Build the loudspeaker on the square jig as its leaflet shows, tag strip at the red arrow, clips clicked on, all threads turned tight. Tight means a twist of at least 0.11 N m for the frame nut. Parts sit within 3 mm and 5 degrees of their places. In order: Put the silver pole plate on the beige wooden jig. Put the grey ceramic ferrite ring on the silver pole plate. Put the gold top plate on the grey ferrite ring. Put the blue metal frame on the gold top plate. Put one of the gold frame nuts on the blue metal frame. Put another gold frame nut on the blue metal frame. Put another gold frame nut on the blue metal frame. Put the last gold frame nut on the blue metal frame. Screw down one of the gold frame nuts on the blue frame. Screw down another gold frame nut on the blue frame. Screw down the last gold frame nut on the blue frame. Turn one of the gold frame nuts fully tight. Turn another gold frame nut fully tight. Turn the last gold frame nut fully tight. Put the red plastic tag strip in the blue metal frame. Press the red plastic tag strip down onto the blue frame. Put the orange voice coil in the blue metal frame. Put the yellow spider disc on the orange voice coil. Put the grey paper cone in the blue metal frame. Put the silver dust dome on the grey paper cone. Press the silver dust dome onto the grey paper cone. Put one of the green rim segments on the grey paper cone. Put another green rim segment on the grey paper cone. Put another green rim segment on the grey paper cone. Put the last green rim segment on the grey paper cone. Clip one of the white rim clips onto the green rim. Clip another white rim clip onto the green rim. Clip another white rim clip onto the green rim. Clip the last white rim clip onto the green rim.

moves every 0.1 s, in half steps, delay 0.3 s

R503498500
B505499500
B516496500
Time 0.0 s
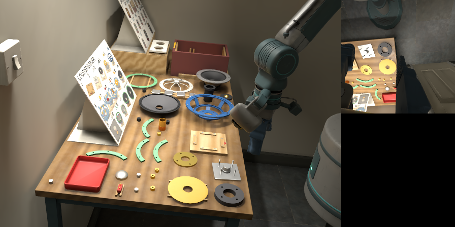C529 R563630441499600500456499410090e625497464

R499498504 B525494500
B524494500
B514497500
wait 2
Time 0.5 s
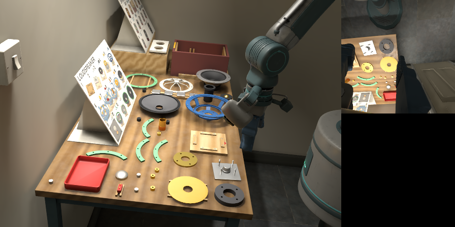C529 R557630446499600500456499410090e621497468

hold
hold
R503480532497490500460
R509458560496480502460
R513446578493476502460
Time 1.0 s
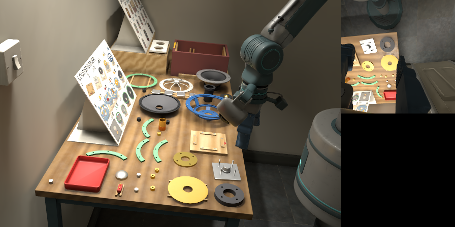C529 R555630447499600500456500410090e618497470

R512446583493476502460
R509446583494474501480
R509446583494474501500
R509446583494474501500
R512446583494474501500
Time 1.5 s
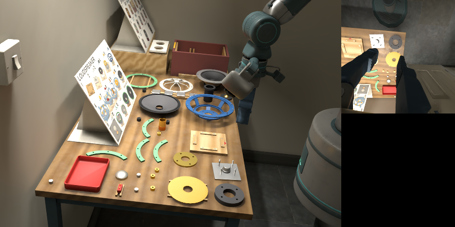C529 R557619465498600494473494404041e628492479

R510448579496476499500
R509454570497478498500
R505472542498486499500
hold
hold
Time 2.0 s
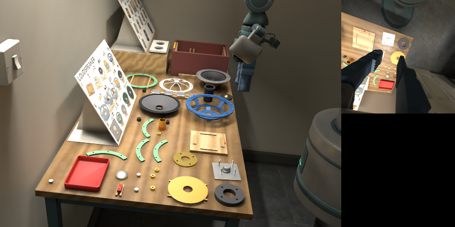C529 R559605487499599488497488401038e639490486

hold
hold
hold
R504496501
hold
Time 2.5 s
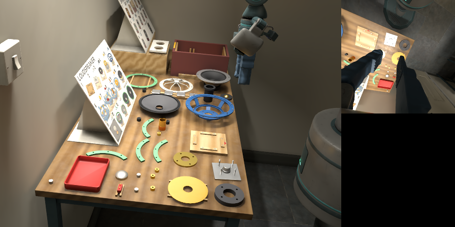C529 R559603490500599488501488401038e640489487

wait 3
R502502501
R503510500e497512500
R503520500e500524500
R504528501e500534500
R502534501e499538502
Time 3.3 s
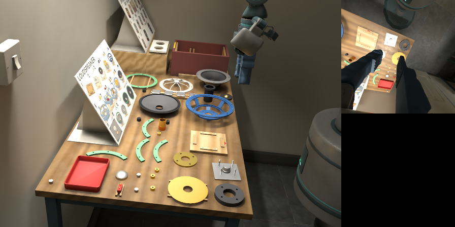C529 R559603490500599488501488401038e640489487

R503542500e496542502
R503548500e492544501
R503546500e494542501
R503544500e494542501
R503540500e497542500
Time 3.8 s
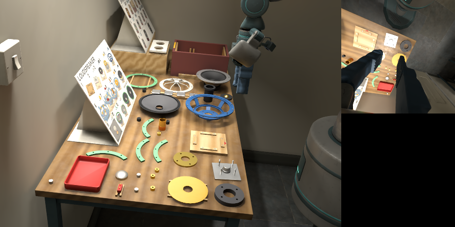C529 R560612490500599488501488401038e640498487

R503540500e497542500
R503536500e500542500
R503538500e499542502
R503536500e499542502
R502540501e497542500
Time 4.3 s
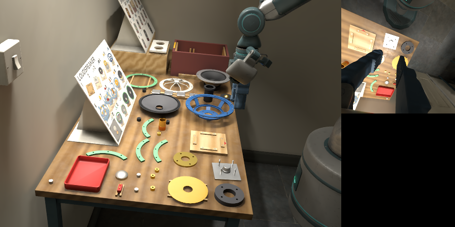C529 R560624490500599488501488401038e639510487

R502538501e497542500
R503540500e497542500
R503538500e500542500
R503540500e497542500
R503538500e497542500
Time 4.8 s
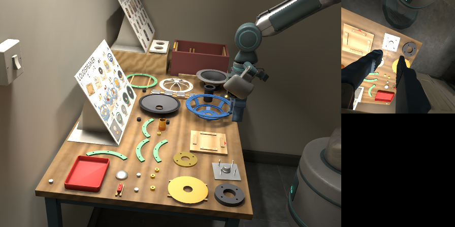C529 R560636490500599488501488401038e639521487

R503540500e497542500
R503538500e500542500
R502538501e499542502
R502540501e497542500
R503540500e497542500
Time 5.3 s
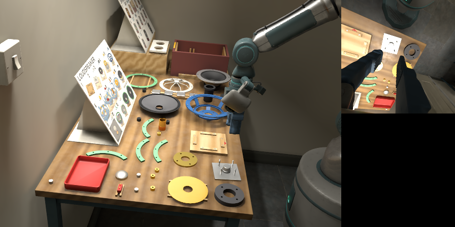C529 R560647490500599488501488401038e639532487

R503540500e497542500
R503538500e497542500
R502536501e499542502
R502536501e500542500
R503538500e499542502
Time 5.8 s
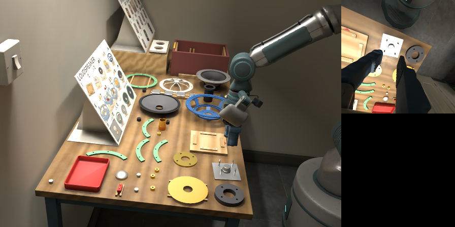C529 R560658490500599488501488401038e639543487

R503536500e500542500
R501528498e504540498
R501518498e503530500
R502508501e500514500
hold
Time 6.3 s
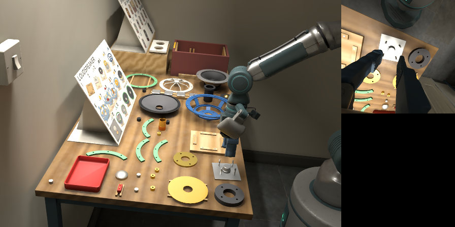C529 R560669490500599488501488401038e639555487

hold
hold
hold
R506522499500500500497
R507544501
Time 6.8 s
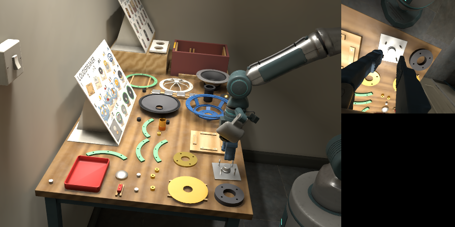C529 R560671490500599488501488401038e640559487

R504556501
R503554500
R503540500
R503522500
R503514500
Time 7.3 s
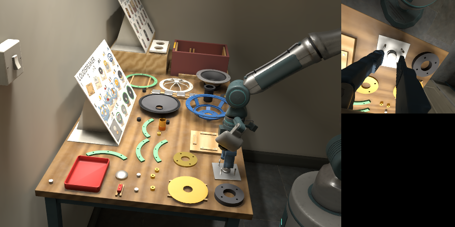C529 R560681490501599488501488401035e636559488

R503512500
hold
hold
R503498500
hold
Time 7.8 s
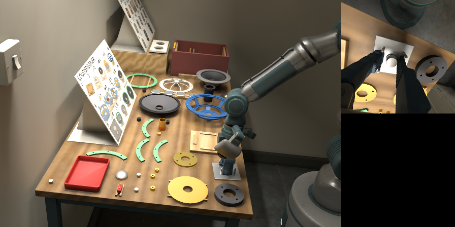C529 R560687490500599488501488401035e631560488

R503496500500500500465
hold
hold
hold
hold
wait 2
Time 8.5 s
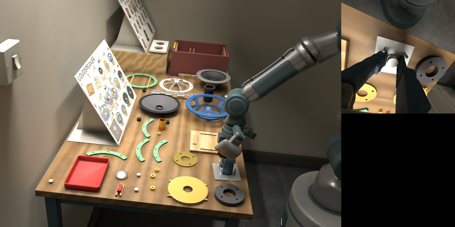C529 R560687490500599488501488401026e631560488

hold
R501492498
R501482498
R502470501
R502464501
R502468501
hold
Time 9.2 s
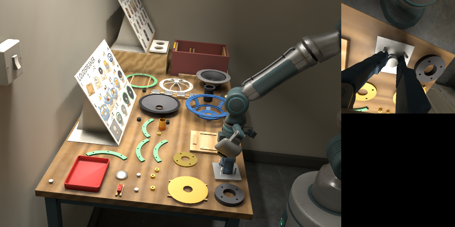C529 R560685490500599488501488401025e632560488

R502492501
hold
hold
R496480522500502500500
R489466547
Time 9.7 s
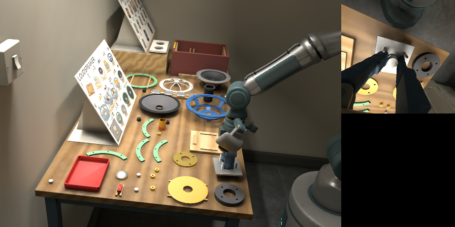C529 R560681490500599488501488401025e636559487

R482466572500504500500
R478478590500506500500
R477488598501506498500
R477494598501506498500
R475498597
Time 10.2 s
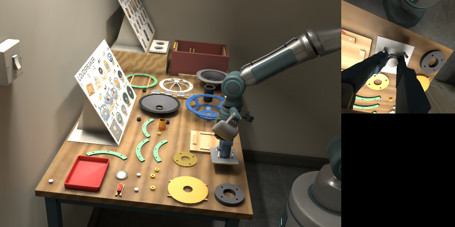C529 R557676502500599487498487401025e635560490

R476502596503504500500
R480510581503504500500
R485516562502504501500
R493510535
hold
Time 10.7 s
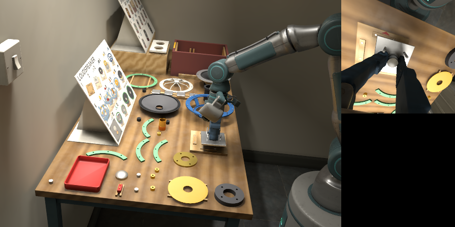C529 R551676528501599487493487401025e625563499

R501494498503500500500
hold
hold
hold
hold
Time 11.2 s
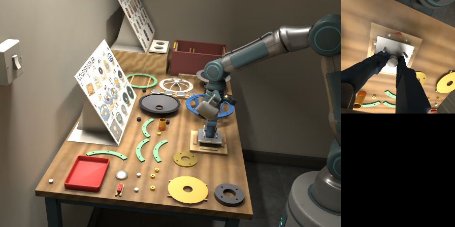C529 R549679534500599487492487401025e621566504

R501494498
hold
R501494498
R501494498
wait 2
R500504497502500501500
R497512498
R497512498
R500506500
R503504500
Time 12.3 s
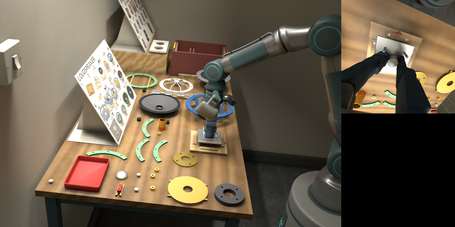C529 R549680534500599488492488401025e620566504

R503504500
R504502498
R506500499
R508500499
hold
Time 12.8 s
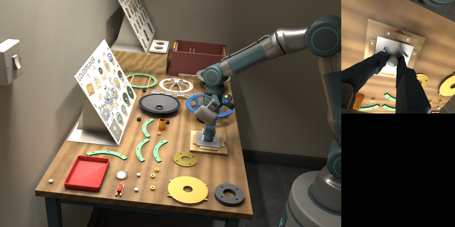C529 R548683534500599488492488401025e619567505

R504498498
R501494498
hold
hold
R500496500500500500511
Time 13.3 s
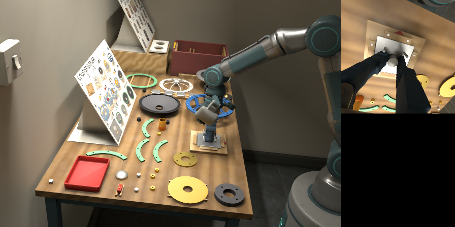C529 R549683534500599488492488401025e619567504

R500492500
R501474498
R502458497
R502444497
R500442497
R501462498
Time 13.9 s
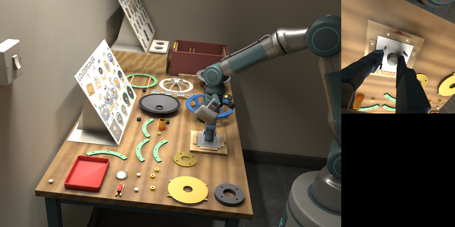C529 R549681534500599488492488401036e620566504

R501486498
hold
hold
R507498472499500502513
R511498443
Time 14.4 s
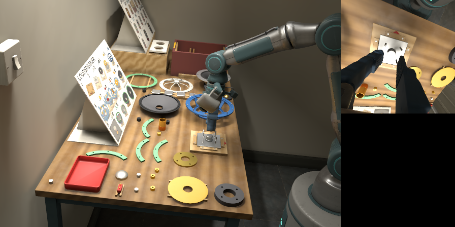C529 R549671533500599488492488401036e624564502

R514496420499502502500
R514496407497504500500
R516498401496504499500
R516498401494504501500
R516498401
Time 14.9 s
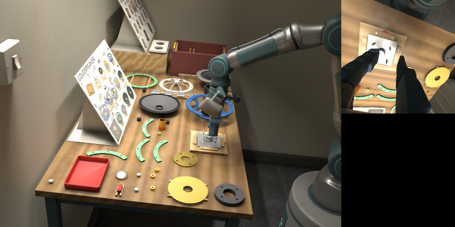C529 R550671523499599487492487401049e628562497

R519500401494502501500
R516504401494504501500
R515510403494504501500
R517516404494502501500
R517520407493502502500
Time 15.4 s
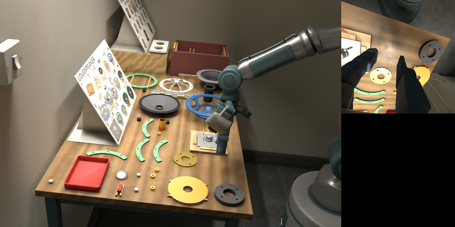C529 R554671496499599484489484402049e635559489

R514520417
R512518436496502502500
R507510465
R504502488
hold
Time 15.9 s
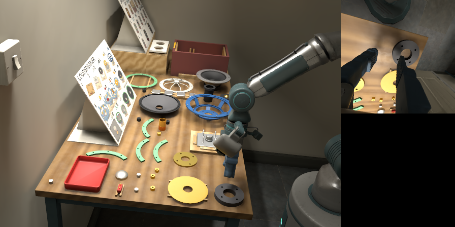C529 R558676471497598481486481403049e638559484

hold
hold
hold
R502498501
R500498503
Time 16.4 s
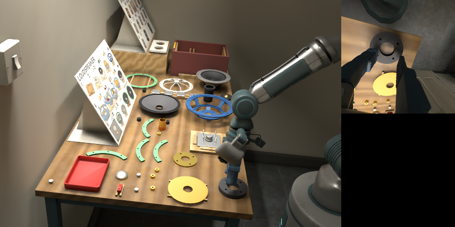C529 R559678466497598480486479403049e638559483

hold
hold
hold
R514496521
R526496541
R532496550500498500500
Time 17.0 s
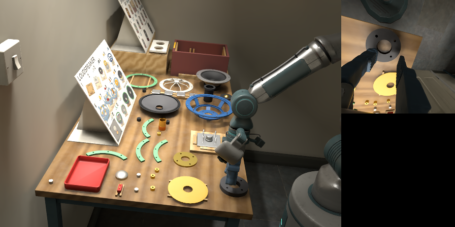C529 R558678466497598480486479403049e638559484

R529498548
R518498529
hold
hold
hold
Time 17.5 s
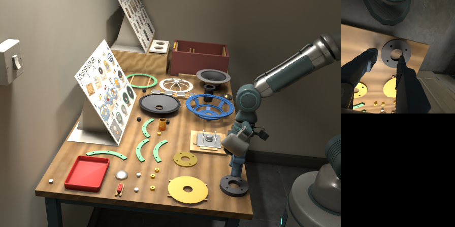C529 R564677477497598479487479403049e643558485

R500520503500500500496
R499540504500498500500
R499540504
R502528504500500500500
R503514502
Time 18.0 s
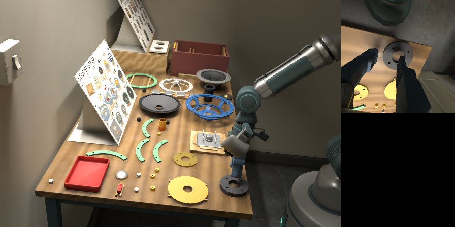C529 R565681477497598479487479403045e642558486

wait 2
R503498500500500500460
R503498500500500500460
R503498500500500500460
R503496500500500500460
R502496501500500500490
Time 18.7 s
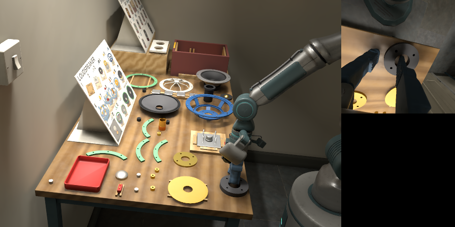C529 R564686478498598479487479403045e636559486

R500496500500500500490
R500498500500500500490
hold
R503494500
R503482500
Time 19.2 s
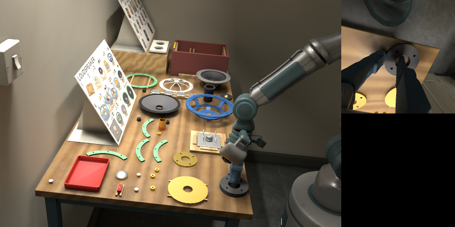C529 R564686478498598479487479403031e636559486

R503468500
R502462501
R502462501
R500474500
hold
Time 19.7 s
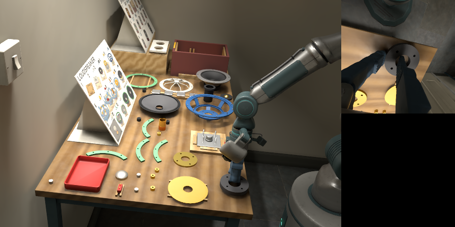C529 R564683478498598480487479403031e638559486

hold
hold
R499474517
R493452538499498502500
R488446561
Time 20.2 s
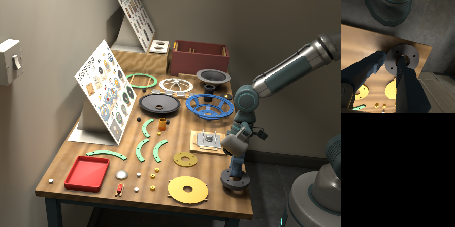C529 R564679478498598480487479403031e641558486

R483456580500498500500
R479470592500498500500
R478484597500496500500
R478494597500496500500
R478496597
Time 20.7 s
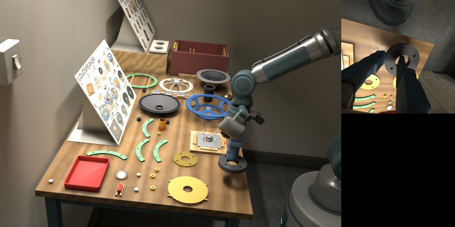C529 R562669490498598479489478403031e643558487

R478498597502498501500
R478498597500496500500
R478502597500496500500
R479508595500496500500
R483514580
